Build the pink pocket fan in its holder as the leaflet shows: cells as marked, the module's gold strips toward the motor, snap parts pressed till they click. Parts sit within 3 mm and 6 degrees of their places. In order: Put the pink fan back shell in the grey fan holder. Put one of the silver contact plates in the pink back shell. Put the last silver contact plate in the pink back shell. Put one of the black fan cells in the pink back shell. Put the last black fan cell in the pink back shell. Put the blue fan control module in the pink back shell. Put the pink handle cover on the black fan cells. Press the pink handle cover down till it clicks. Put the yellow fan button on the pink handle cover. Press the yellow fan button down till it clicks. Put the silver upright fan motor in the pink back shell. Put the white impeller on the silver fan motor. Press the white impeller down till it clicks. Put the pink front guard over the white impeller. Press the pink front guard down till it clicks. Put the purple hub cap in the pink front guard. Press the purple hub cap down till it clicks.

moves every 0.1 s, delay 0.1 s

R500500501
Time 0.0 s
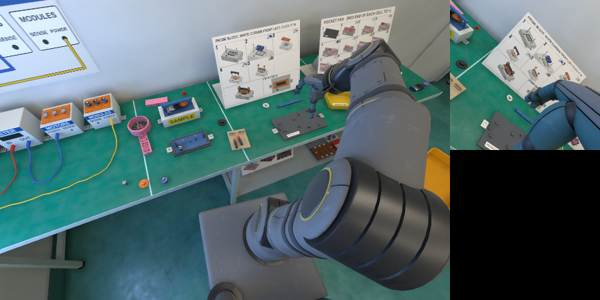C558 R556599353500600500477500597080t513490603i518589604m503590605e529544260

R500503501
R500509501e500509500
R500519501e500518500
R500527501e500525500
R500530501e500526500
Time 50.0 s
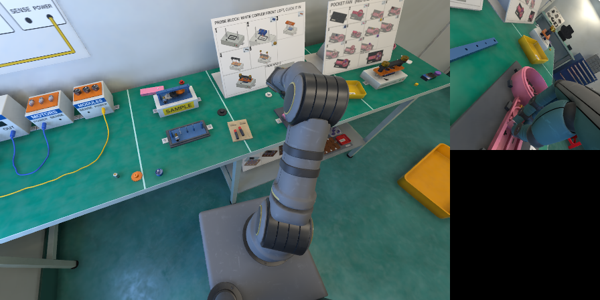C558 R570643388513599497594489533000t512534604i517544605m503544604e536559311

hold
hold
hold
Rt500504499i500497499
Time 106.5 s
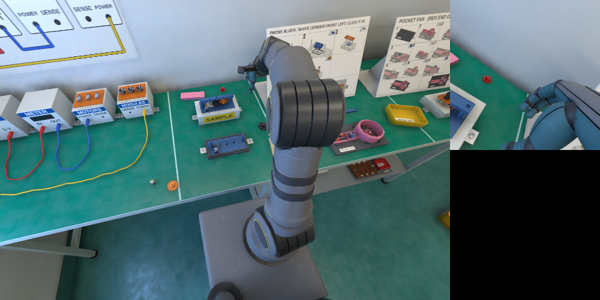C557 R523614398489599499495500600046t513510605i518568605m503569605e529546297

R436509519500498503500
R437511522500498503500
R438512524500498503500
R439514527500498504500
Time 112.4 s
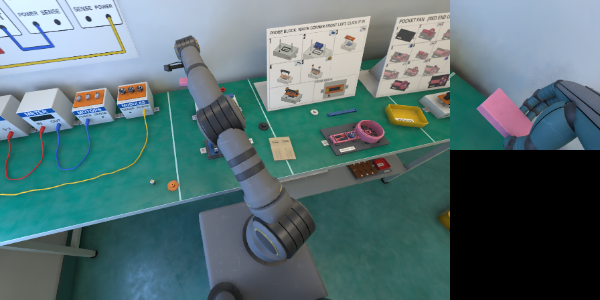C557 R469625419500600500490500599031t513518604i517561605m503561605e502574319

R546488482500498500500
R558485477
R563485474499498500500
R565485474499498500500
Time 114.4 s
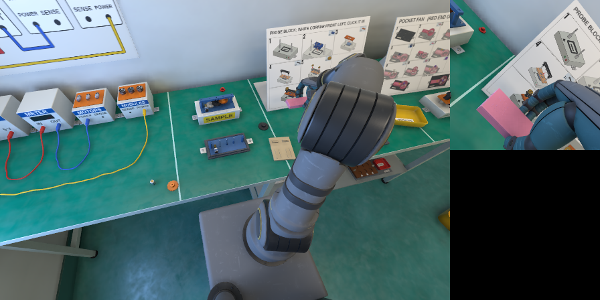C557 R574615377499600500478500598031t513518604i517561605m503561605e541544292

R565514475499498500500
R564516475500498500500
R563518475500498500500
R559523476500498500500
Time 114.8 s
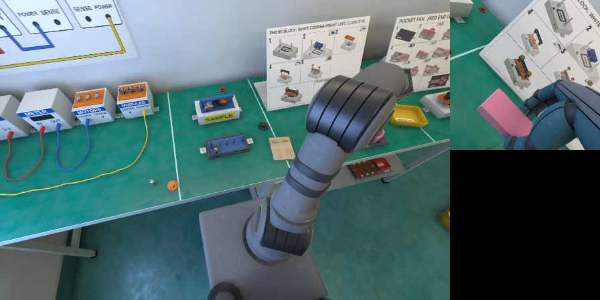C557 R597620368499600499475501597031t513518604i517561605m503561605e547548299

R552527479
R536527485
R520523492
R507515497t499513497
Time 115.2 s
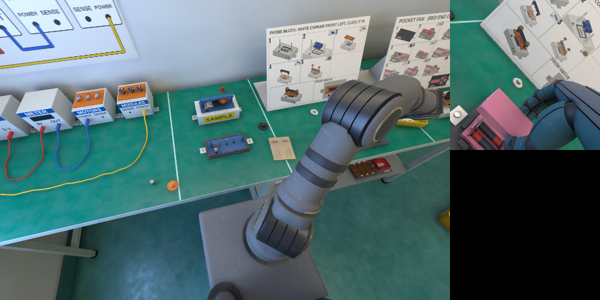C557 R615628361499600499473501596031t513518604i517561605m503561605e558555306

hold
hold
hold
hold
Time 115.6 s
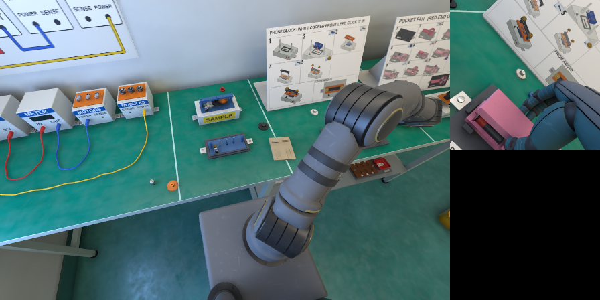C557 R617632360499600499474501596031t511517604i517561605m503562605e560556307

R499499501500499500500t502514497
R500500501
R500503500500501500500
R500507500501503500500
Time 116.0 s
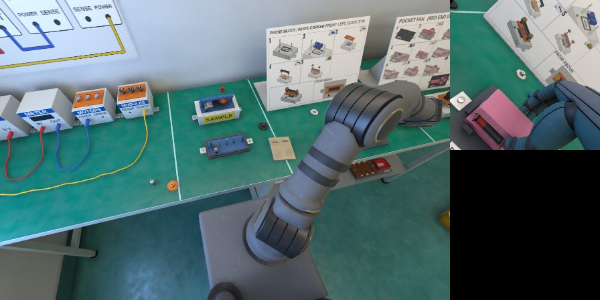C557 R617632360499600499473501596031t512517604i517561605m503561605e560556307

R500510500501505500500
R500511500501504500500
R500511500
R500510500
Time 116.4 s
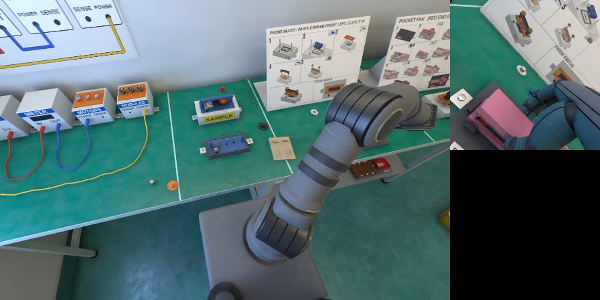C557 R617636360499600500477500597031t512517604i517561605m503561605e561557307

R500508500500501499500
R500507500
R499505501
R499504501
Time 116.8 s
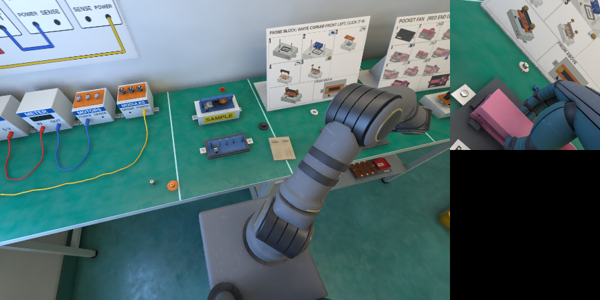C557 R617639360500600500478500598031t512517604i517561605m503561605e561557308

hold
R500501500
hold
hold
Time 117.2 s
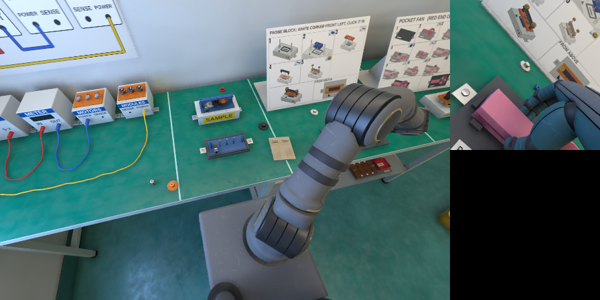C557 R617639360500600500479500598031t512517604i517561605m503561605e561557308

hold
hold
R499501500
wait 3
Rt502514497
hold
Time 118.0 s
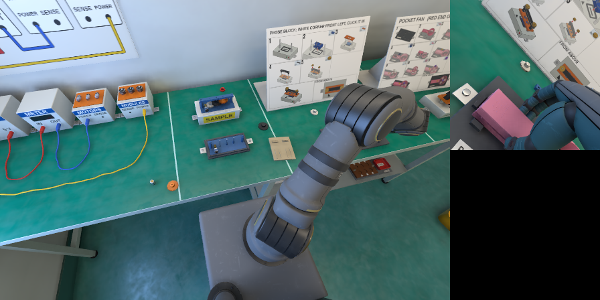C557 R617640360500600500478500598031t512517604i517561605m503561605e561557308

Rt501508499i500495499m500496499
Rt500501500i500499500m500499500
Rt500499500i500501500m500501500
Rt500499500i500502500m500502500
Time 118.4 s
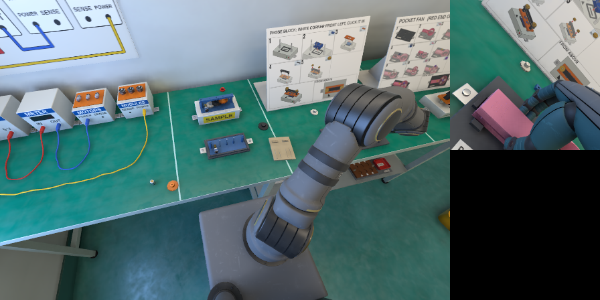C557 R617640360500600500478500598032t512517604i517561605m503561605e561557308

Rt500498500i500502500m500503500
Rt500498500i500503500m500503500
Rt500494500i500506500m500506500
Rt501495500i500505500
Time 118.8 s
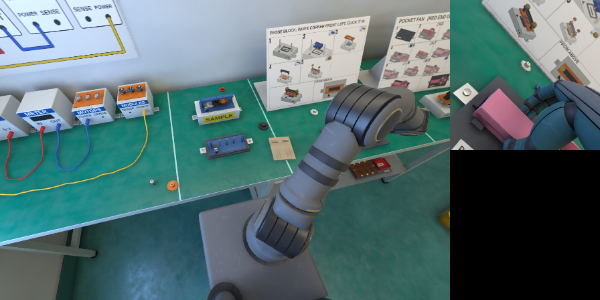C557 R617640360500600500479500598037t512515604i517564605m503564605e561557308

hold
hold
R500498501
R500494501
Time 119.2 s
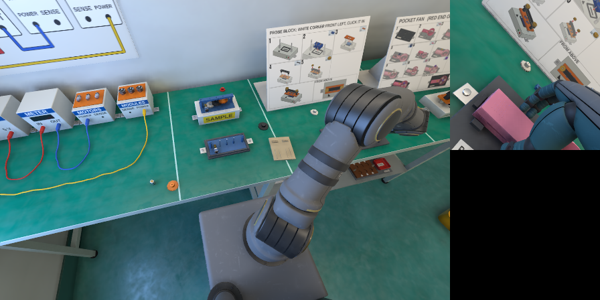C557 R617640360500600500479500598046t513510604i517568605m503569605e561557308

R499490502
R498489507
R497492513
R497496519
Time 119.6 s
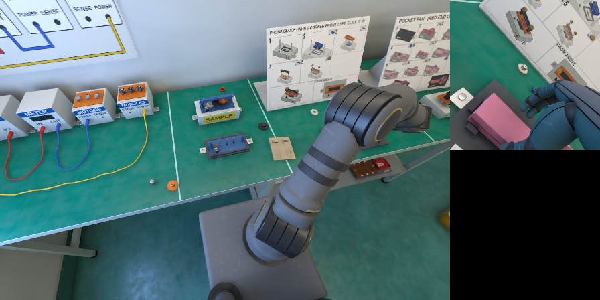C557 R616637361500600500479500598046t513510604i517568605m503569605e560557308

R497500520
R498505514
R499509507
R499512502
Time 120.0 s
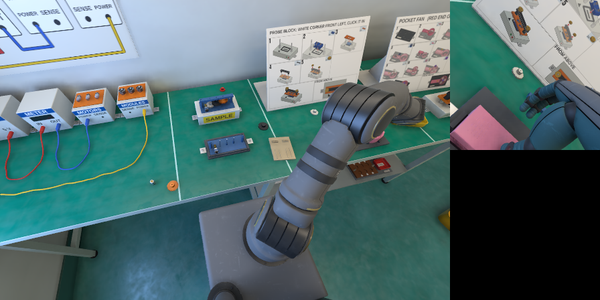C557 R616637367500600500479500598047t513509604i517568605m503569605e560558310

R499515501
R500518500t500502500
R500519500t500503501
R500519500t500504501
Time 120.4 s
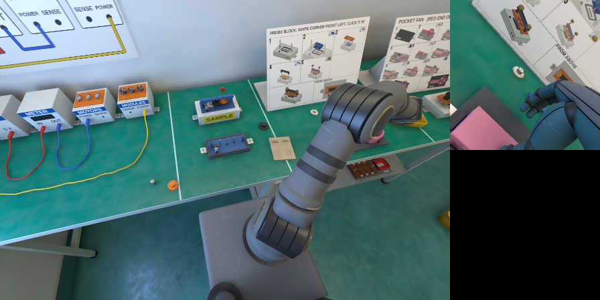C557 R616637368501600499479501598049t513507604i517568605m503569605e561559311

R500517500t500505501
R500511500
R500503500t500506501
R500493500
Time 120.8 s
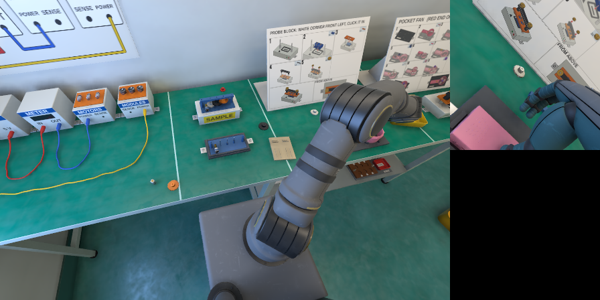C557 R616637368501600497479503598048t513508604i517568605m503569605e561559311

R501481497t500506501e496494495
R506469489
R509466482t500499500
R510473481t500497500
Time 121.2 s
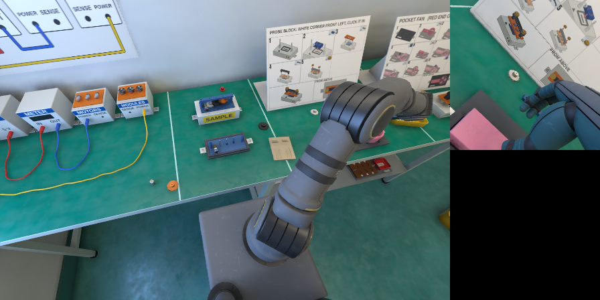C557 R617631365500600500478500598043t513513605i517568605m503569605e559557309

R507483486
hold
hold
R501499500
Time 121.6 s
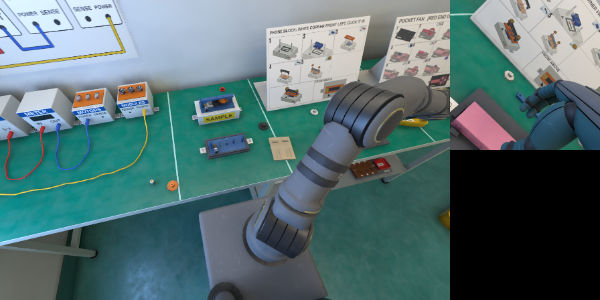C557 R619625360500600500478500598046t513510605i517568605m503569605e559555306

hold
hold
Rt500499500i500501501
Rt500496500i499505501m500492497
Rt500489500i498512501m501480487
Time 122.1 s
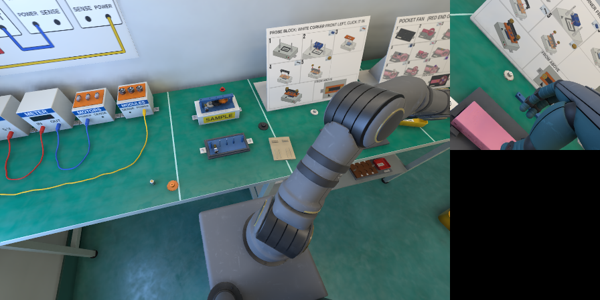C557 R619625360500600500478500598046t513510605i517569606m503569605e559555306

Rt500483499i496517499m502469469
Rt500483498i496515497m502476464
Rm501487473
hold
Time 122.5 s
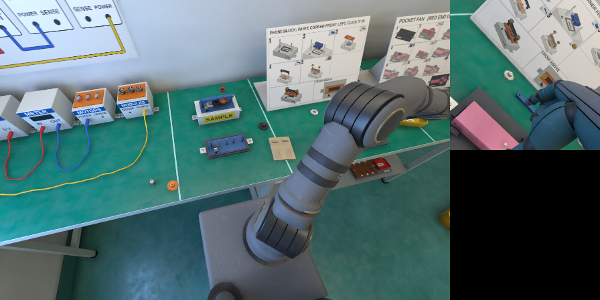C557 R619625360500600500479500598056t512493604i513587605m505538573e559555306

Rm500498494
Rm500500496
Rt500503501i500499500
R503500497t501509499i500494498
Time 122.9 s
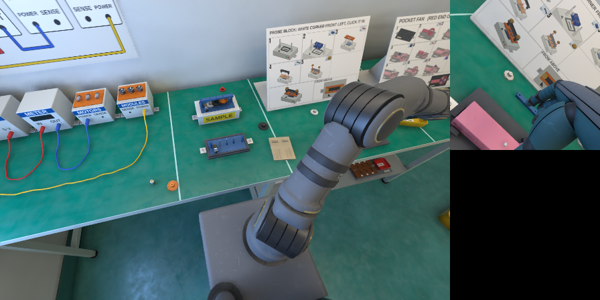C557 R619625360500600500479500598058t512490603i513585605m505536563e559555306

R507500493t501514495i500489491
R511500489t500515489i500491490
R513499488t500512488i500491487
R510500491t500511491i501491492
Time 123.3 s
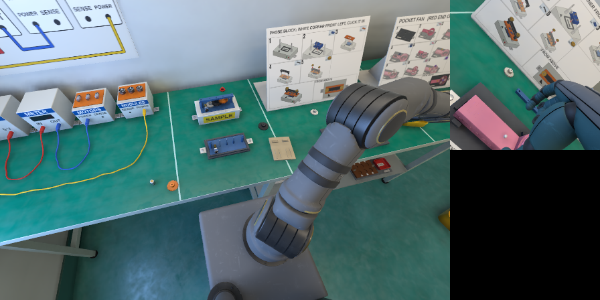C557 R622625358500600500479500598036t513506597i513573597m505537563e560555306

R506500495t501511495i501490495
Rt501509498i501490499
Rt500505499i500495500
Ri500495500
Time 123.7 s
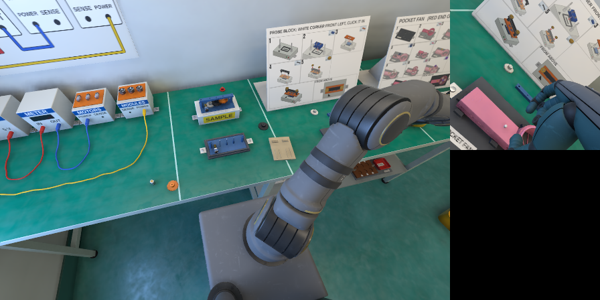C557 R624625356500600500479500598019t514517590i514561591m505537563e562556305

hold
hold
Rt501502500 B499497500
Rt501503500i500499500 B498490500
Rt500501500i500498500 B497482500
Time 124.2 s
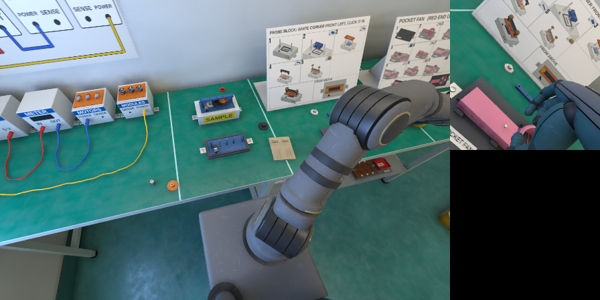C557 R624625356500600500479500598016t514519590i514558591m505537563e562556305

R501500501t501507498i502490497m500500498 B495475500
Rt500501500i500498500m501500500 B493468500
Ri500502500 B492461500
Rm500500501 B491454501
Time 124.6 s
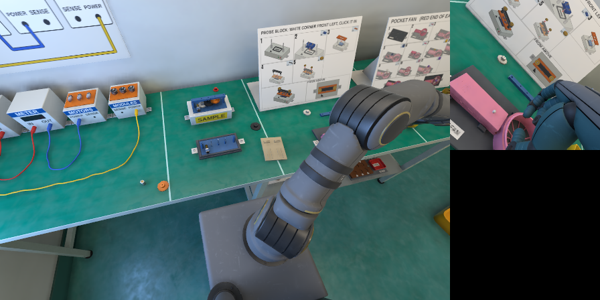C557 R620626352500600500479500598008t514524589i515552590m505537561e559558301

B489448501
B488443500
B487438500
B487434500
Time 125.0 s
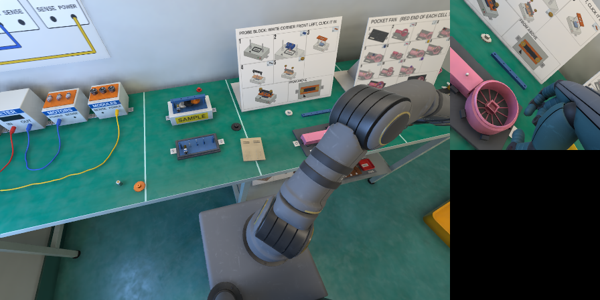C557 R629626358500600500479500598013t514522590i515557591m505537562e567557307

B486431501
B485428501
B484426501
B484425500
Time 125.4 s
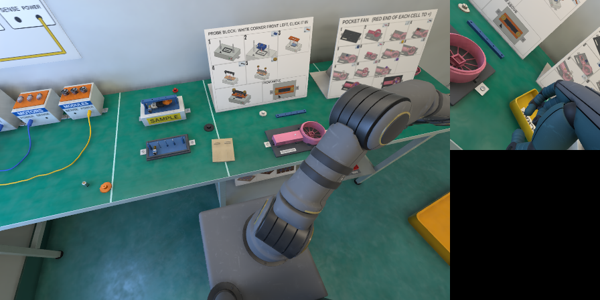C557 R625629358500600500479500598013t514522590i514558591m505537562e563560308

B485425500
B485425500
B485426501
B485429501
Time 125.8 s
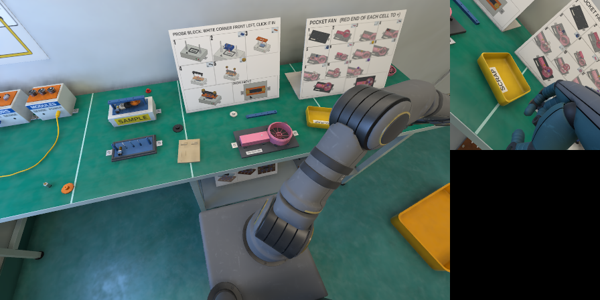C558 R624629353500600500479500598013t514522590i515558591m505537562e561561303

B486432500
B487435500
B487438500
B488443501
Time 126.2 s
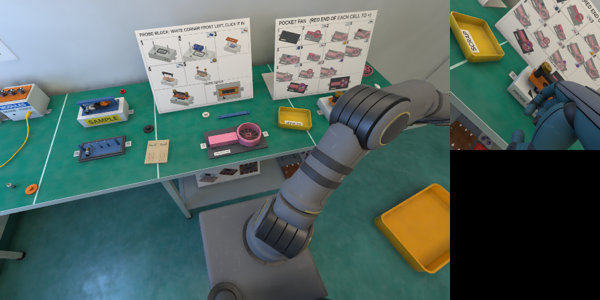C558 R622625353500600500478500598013t514522590i514558591m505537562e560556302

B489449501
B491456500
B492462500
B494469500
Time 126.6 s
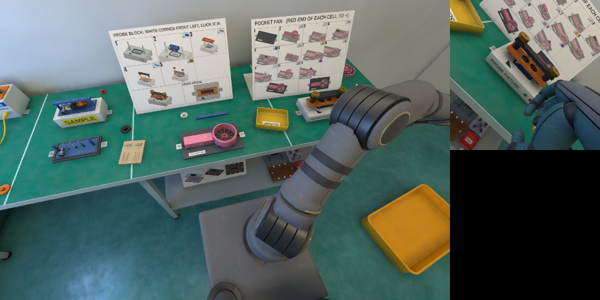C558 R623633352500600500479500598013t514522590i514558591m505537562e561564302

B495476500
B497483500
B498490500
hold
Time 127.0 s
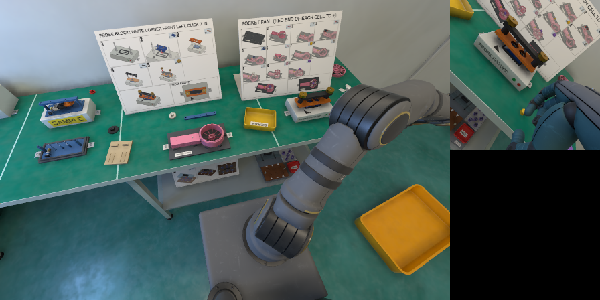C557 R620627357500600500478500598013t514522590i514558591m505537562e558558306

hold
hold
hold
hold
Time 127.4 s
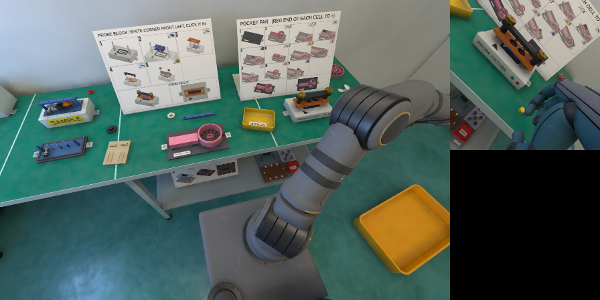C557 R622628354500600500478500597013t514522590i514558591m505537562e560559303

R501500507500504500500
R503500516500508500500
R507500531500516500500
R509500544500524500500
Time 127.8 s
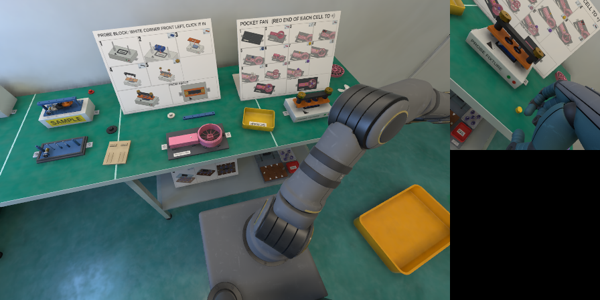C557 R622628357500600500483500599013t514522590i515558591m505537562e560559304

R511500553500529500500
R511499554500530499500
R509499545500524499500
R507499532501517499500
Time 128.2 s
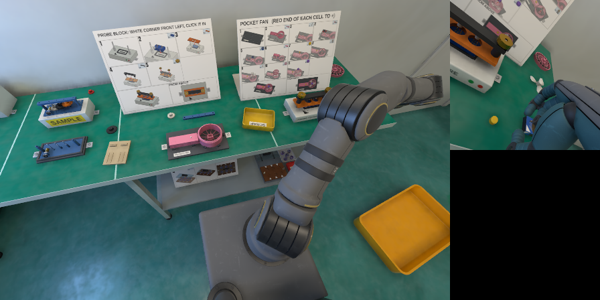C557 R624627377499600499516501599013t514522590i515558591m505537562e556563313

R504500518501509499500
hold
hold
hold
